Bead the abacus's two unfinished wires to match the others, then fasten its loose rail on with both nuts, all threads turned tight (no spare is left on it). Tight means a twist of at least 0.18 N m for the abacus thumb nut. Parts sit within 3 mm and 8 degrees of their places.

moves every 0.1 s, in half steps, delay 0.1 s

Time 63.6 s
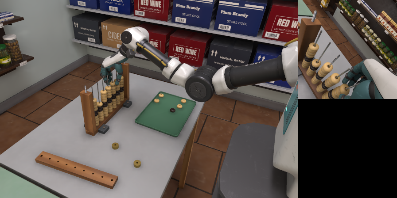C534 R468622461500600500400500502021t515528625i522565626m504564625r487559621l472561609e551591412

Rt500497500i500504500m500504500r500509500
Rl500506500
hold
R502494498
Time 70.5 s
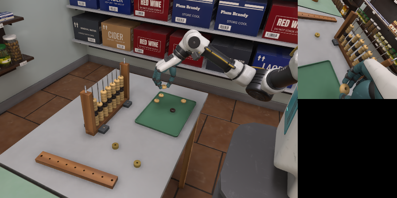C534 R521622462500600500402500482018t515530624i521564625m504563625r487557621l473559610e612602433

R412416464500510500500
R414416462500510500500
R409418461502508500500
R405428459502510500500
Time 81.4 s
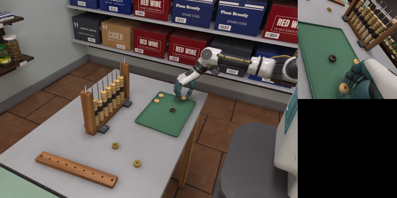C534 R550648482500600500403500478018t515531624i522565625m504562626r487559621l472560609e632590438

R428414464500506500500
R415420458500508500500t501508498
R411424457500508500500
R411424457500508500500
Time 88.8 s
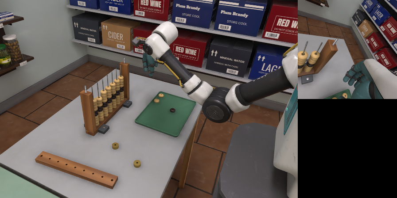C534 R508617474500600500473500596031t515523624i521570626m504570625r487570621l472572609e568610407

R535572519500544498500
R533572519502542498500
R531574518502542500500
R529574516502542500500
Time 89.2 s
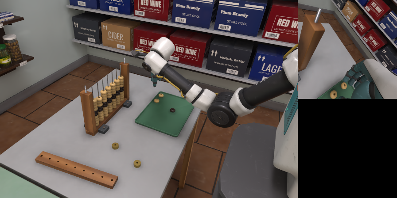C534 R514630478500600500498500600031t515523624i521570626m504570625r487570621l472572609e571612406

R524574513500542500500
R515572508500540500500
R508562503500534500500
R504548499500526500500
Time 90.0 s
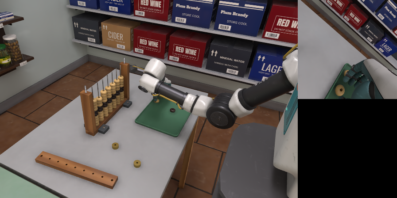C534 R518650481500600500535500594031t515523624i521570626m504570625r487570621l472572609e570612405

R502496498
R502498498
R502508498
R500518498
R500526498
R500524500502500500500
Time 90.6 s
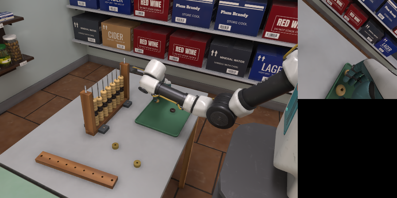C534 R518652481500600500535500594031t515523624i521570626m504570625r487570621l472572609e570612404

R502514500
hold
hold
Rt501506500i500494500m500495500r500495500l500495500
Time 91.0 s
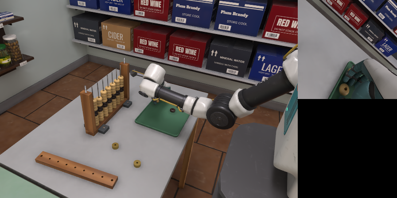C534 R518656481500600501535499594031t514523624i521570626m504570625r487570621l472572609e570612404

hold
Ri500494500m500495500r500495500l500494500
Rt500505500i500494500m500494500r500495500l501494500
Rt500501500i500498500m500499500r500493500l501493500
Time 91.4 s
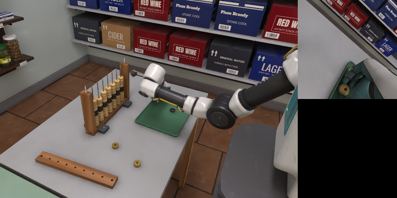C534 R518656481500600501535499594021t515527625i521564626m504564626r487564621l472565610e570612404

Rt500506498i499497498m500500499
Rt501510497i499495498m500500499r500497500
Rt501513497i499494498
Rt501511497
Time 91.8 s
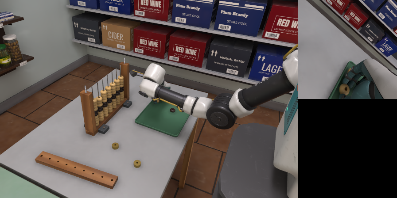C534 R518656481500600501535499594019t515529624i521564625m504563625r487559621l473560609e570612404

Ri500492498m500498499r500499500
Rm500497499
hold
hold
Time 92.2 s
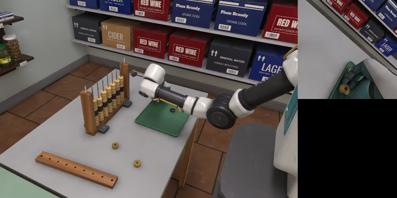C534 R518656481501600501535499594018t514530624i521564626m504563625r487558621l473560609e570612404

R500482498
R499462496498498500500
R493428495498492502500
R489406492498482502500
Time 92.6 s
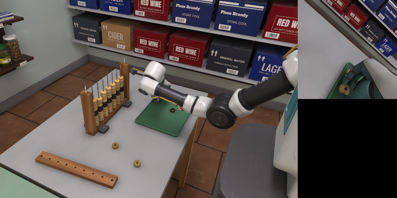C534 R518652481500600500534500594018t514530624i521564626m504562625r487558621l473560609e570612404

R482398487500472500500
R479408481500464500500
R474416477500458500500
R472422478500456500500
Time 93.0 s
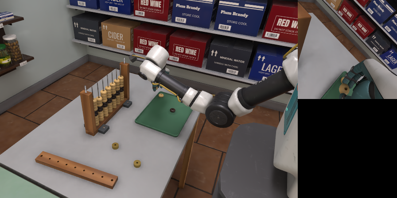C534 R514634479500600500515500599018t514530624i521564626m504562625r487558621l473560609e569611405

R472424478500458500500
R472422478500458500500
R474422477500458500500
R474422477500458500500
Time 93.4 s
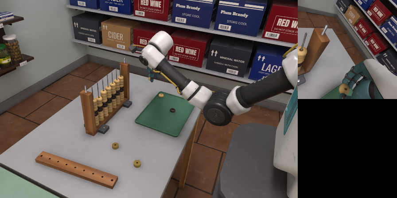C534 R509620475500600500487500599018t514530624i521564626m504562625r487558621l473560609e567610405

R472424478500458500500t502510498
R470428476500458502500
R468434472500458502500
R463442471500458500500
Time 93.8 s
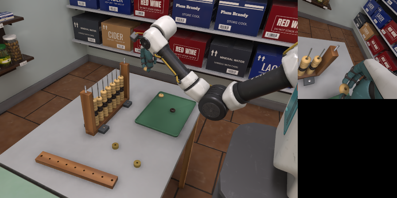C534 R503606471500600500460500591018t515530624i521564626m504562625r487558621l473560609e563606407

R459448468500458500500
R454458464498458500500
R449466459498458502500
R445474458500458500500
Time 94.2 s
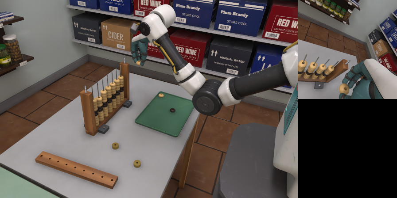C534 R495597465500600500436500577018t515530624i521564626m504562625r487558621l473560609e557601408

R443482454500458500500
R438488452500458500500
R436492451500458502500
R436494449500458502500
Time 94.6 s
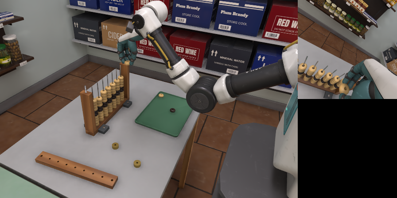C534 R483595457501600500417501556018t515530624i521564626m504562625r487558621l473560609e551597405

R436496449500458502500
R436494449500458502500
R436494451500458500500
R436496449500458500500
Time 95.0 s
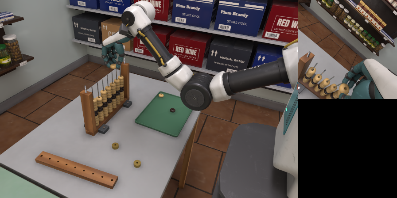C534 R471595447500600500405500530018t515530624i521564626m504562625r487558621l473560609e545592401

R438508452500462500500
R445522456500466502500
R463532471500476502500
R484536484
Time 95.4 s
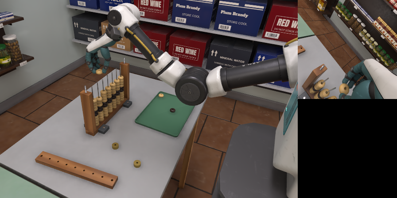C534 R459598439500600500400500505018t515530624i521564626m504562625r487558621l473560609e540586399

R497522494
R501508496
hold
hold
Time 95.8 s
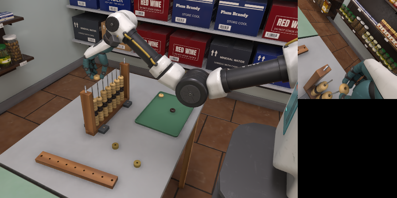C534 R458602438500600500400500503018t515530624i521564626m504562625r487558621l473560609e540587398

hold
R502508498
R502518498
R502524498500498500500
R502522498
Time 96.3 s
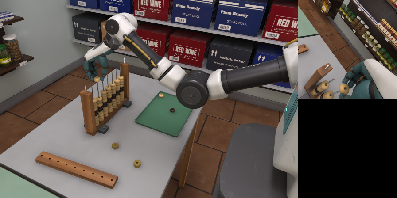C534 R458604438500600500400500503018t515530624i521564626m504562625r487558621l473560609e541588398

R502524498
R502532498
R502550498
R501564496t501507498i499493498m500499499
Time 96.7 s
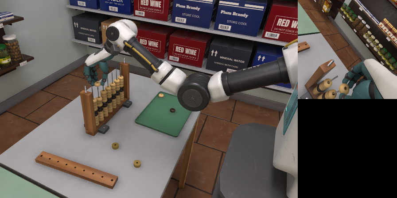C534 R458610438500600500400500502018t515530624i521564626m504562625r487558621l473560609e542590398

R501560496t500502500i500498500m500499500
R501546496t500499500i500501500m500501500r500501500l500501500
R502524498t500497500i500503500m500503500r500504500l500504500
Rt500495500i500505500m500505500r500506500l500506500
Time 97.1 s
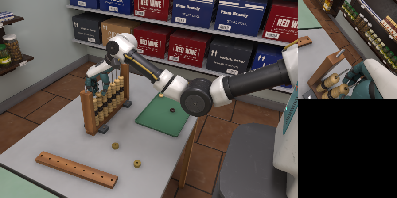C534 R458621438500600500400500502021t515528624i521565626m504563625r487558621l473561610e544594396

Rt500495500i500506499m500506500r500509500l500511500
Rt500497500i500503500r500509500
Ri500501500
R499486496m500501501
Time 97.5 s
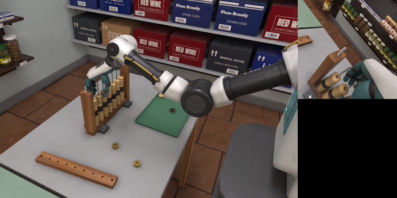C534 R458622438500600500400500502031t515524624i521571626m504569625r487568621l473572610e545594396

R499472496
R499446496
R502420498
R502398498
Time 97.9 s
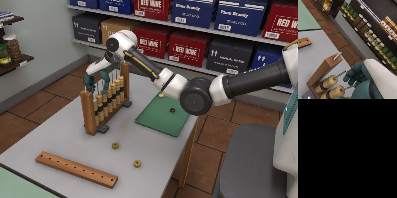C534 R458614438500600500400500502032t515523624i521570626m504570626r487570621l473572610e543592397

R502392498
R501404496
R501428496
R502456498
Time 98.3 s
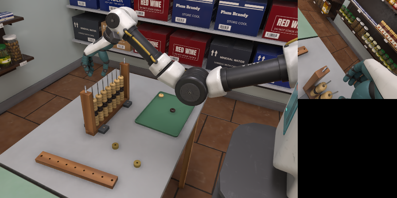C534 R458597438500600500400500502032t514523624i521570626m504570626r487570621l473572610e540586399

R500478498
R502492498
hold
hold
B500500501
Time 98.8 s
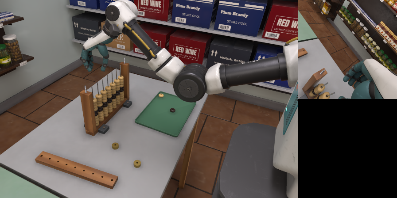C534 R458594438500600500400500502032t514523624i521570626m504570626r487570621l473572610e538583399

B500498509
B499496523
B499492541
B499490555
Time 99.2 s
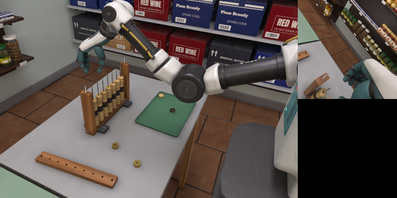C534 R454594433500600500400500498032t514523624i521570626m504570626r487570621l473572610e537583398

B499488566
B498487572
B498486572
B498487568
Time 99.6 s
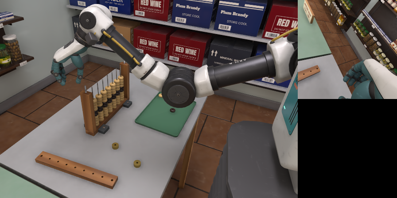C534 R438594407500600500403500477032t514523624i521570626m504570626r487570621l473572610e526583390

B499489560
B499492547
B499495531
hold
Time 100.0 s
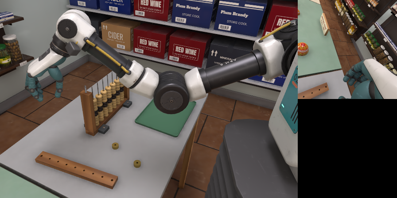C534 R432594390500600500407500464032t515523624i521570626m504570626r487570621l473572610e521583384

hold
hold
hold
hold
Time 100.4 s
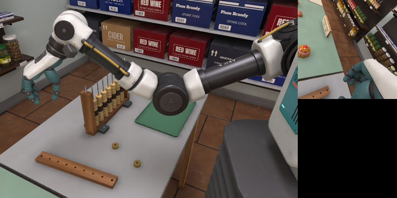C534 R431594387500600500407500463032t515523624i521570626m504570626r487570621l473572610e520583383

R505508495500494500500t500490500i500510500m500510500r500511500l500510500
R511522490500488500500
R520544485500478500500
R526560482500472500500
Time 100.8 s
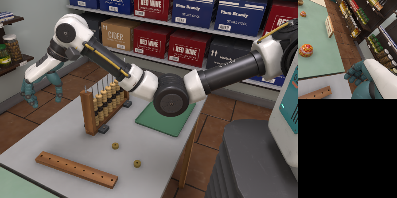C534 R432597387500600500409500458048t514515624i521579626m504579626r487580622l473581610e521584383

R531576479500466500500
R533580477500462500500l500501500
R533584477500460500500
R533582477500460500500
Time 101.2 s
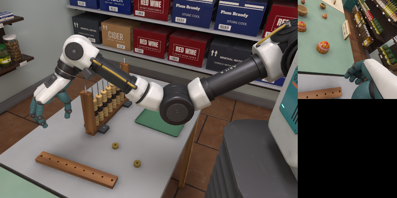C534 R438612383500600500421500438051t514514624i521580626m504580626r487581621l473583610e526592384

R533584477500460500500
R533584475500460500500
R529584478500460500500
R525584480500462500500
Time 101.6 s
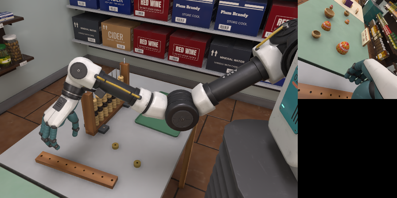C534 R444629379500600500440500420052t514513624i521580626m504580626r487581621l473583610e530598384

R520582487500464500500
R515576490500466500500
R507558495500472500500
R503538495500482502500
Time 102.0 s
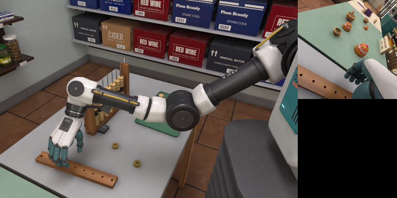C534 R447645376501600500462500408052t514513624i521580626m504580626r487581621l473583610e531599385

R502516498500492502500
hold
hold
R502496500500500500500
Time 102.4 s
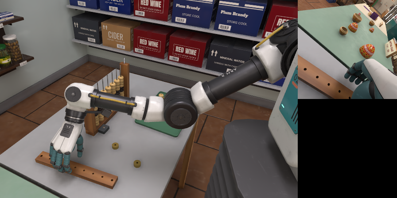C534 R447649376500600500467500406052t514513624i521580626m504580626r487581621l473583610e529597386

hold
hold
R502510498
R502524498
R504534499
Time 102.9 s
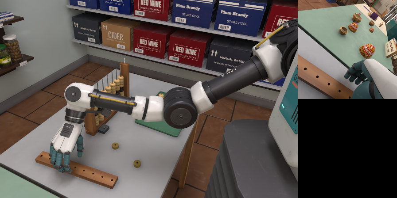C534 R447649377500600500467500406052t514513624i521580626m504580626r487581621l473583610e529597386

R504532499500498500500t501506500i500494500m500493500r500494500l500496500
R504522499t501512500i500488500m500487500r500488500l500489500
R502510498t500512500i500488500r500488500
R502502498t500503499i500498499m500499499r500494500l500493500
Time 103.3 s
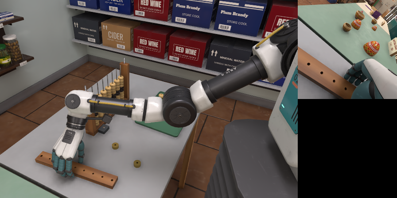C534 R447656377500600500468500405040t515519624i521574626m504574626r487575622l473578610e528596386

Rt501513497i499496498m500499498
Rt502525493i499491497m500497498r500497499
Rt502529492i499487497m500494498
Rt502527492r501496499
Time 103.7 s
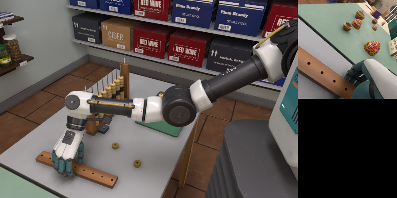C534 R447656377500600500468500405035t515521624i521572625m504572625r487571622l472571610e528595386

Rt502529492i500484497m501491498l500497500
Ri500484496
R502490498t502528491
R502474498
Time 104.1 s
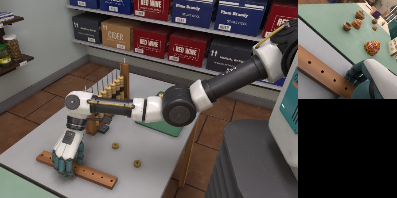C534 R447656377500600500468500405034t516523624i521572625m504572625r488572622l472569610e528596386

R502444502500504500500
R503414504500510500500
R506398511500518500500
R507394519500528500500
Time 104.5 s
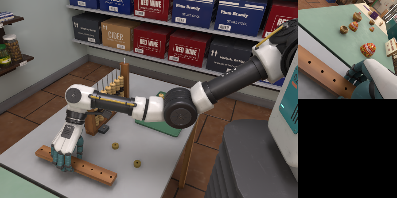C534 R447646377500600500464500407034t516523624i521572625m504572625r488571622l472569610e531599386

R508398525500536500500
R508402525500538500500
R508404525500538500500
R507406523500538500500
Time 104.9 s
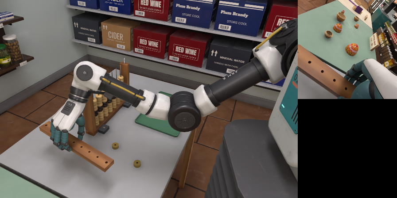C534 R448629382500600500446500416034t516523624i521572625m504572625r488571622l472569610e533601387

R508406525500540500500
R508404525500540498500
R508408529502538498500t500528491
R509416535502538500500
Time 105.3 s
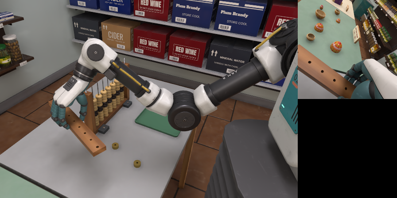C534 R450611387500600499426499433034t516523624i521572625m504572625r488571622l472569610e533601388

R510430543502538500500
R514440553500538500500
R515450562500538500500
R518464570500538500500
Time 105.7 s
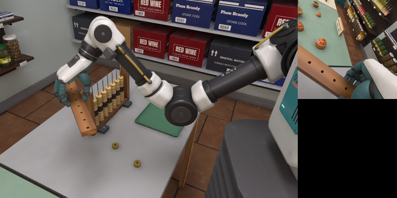C534 R452596397500600500410500457034t516523624i521572625m504572625r488571622l472569610e530598393

R520478578500540500500
R522488584500540500500
R523492590502538500500
R524494592502538500500
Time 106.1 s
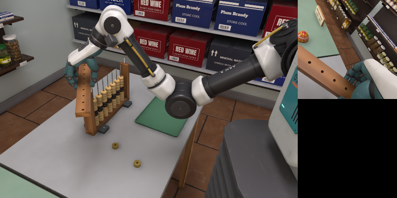C534 R455593412500600499402500482034t516523624i521572625m504572625r488571622l472569610e534599403

R524496592500538500500
R523498590500538500500
R524496592500538500500
R524496592502538500500
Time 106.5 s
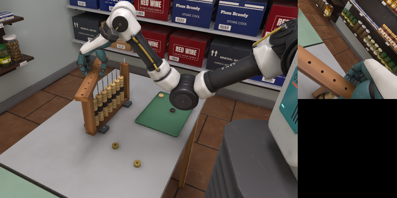C534 R459593431500600499400500507034t516523624i521572625m504572625r488571622l472569610e539599416

R521496590502538500500
R521500588502538500500
R519506572500532500500
R516516552500522500500
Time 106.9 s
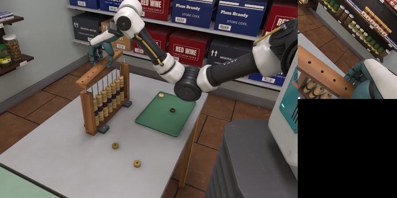C534 R463593448500600500405500532034t516523624i521572625m504572625r488571622l472569610e544597426

R510516527500512500500
R505508509
hold
hold
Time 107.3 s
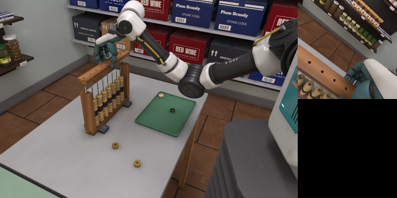C534 R465596454500600499408500539034t516523624i521572625m504572625r488571622l472569610e546598428

Rt499528491r500495499
hold
hold
R501494496
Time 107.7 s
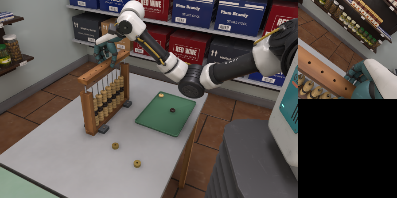C534 R465596454500600500408500539034t515523624i521572625m504572625r487572622l472569610e547598428

hold
hold
R502496498
hold
hold
